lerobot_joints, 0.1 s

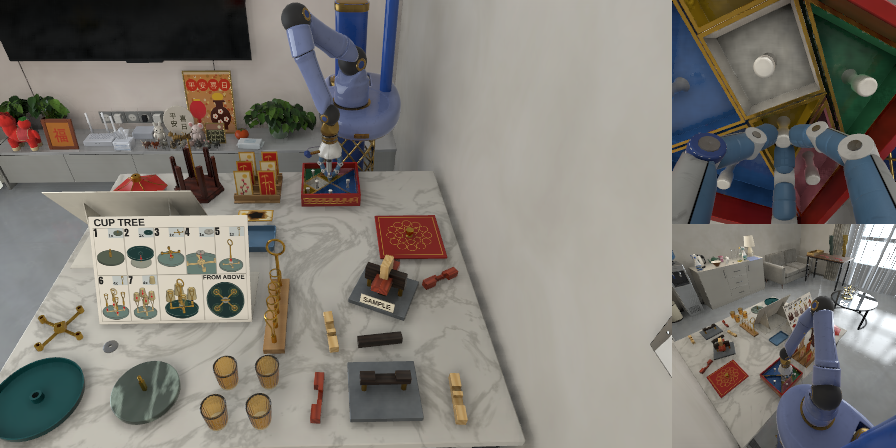R joints 51 48 36 137 93 -25 67, 344 -84 47, 0 1 -100, -100 9 0, 9, tips 0 -14 146, 12 7 145, -8 5 146. Torso joints 584. Base. Camera 1806 -69 1027, -77 0 -64, 0 100 0
{"j1.pos": 51.0, "j2.pos": 47.6, "j3.pos": 35.9, "j4.pos": 137.2, "j5.pos": 93.2, "j6.pos": -25.0, "j7.pos": 66.6, "grip.pos": 6, "thumb_x.pos": 0.0, "thumb_y.pos": -14.4, "thumb_z.pos": 145.8, "index_x.pos": 11.5, "index_y.pos": 6.6, "index_z.pos": 145.1, "middle_x.pos": -7.6, "middle_y.pos": 4.9, "middle_z.pos": 146.0, "t1.pos": 583.5, "forward.pos": 0.0, "left.pos": 0.0, "turn_left.pos": 0.0}

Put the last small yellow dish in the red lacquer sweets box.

{"j1.pos": 51.2, "j2.pos": 47.3, "j3.pos": 36.2, "j4.pos": 137.3, "j5.pos": 93.9, "j6.pos": -25.1, "j7.pos": 66.0, "grip.pos": 6, "thumb_x.pos": 0.0, "thumb_y.pos": -15.4, "thumb_z.pos": 145.8, "index_x.pos": 12.5, "index_y.pos": 6.6, "index_z.pos": 145.1, "middle_x.pos": -8.6, "middle_y.pos": 4.9, "middle_z.pos": 146.0, "t1.pos": 583.5, "forward.pos": 0.0, "left.pos": 0.0, "turn_left.pos": 0.0}
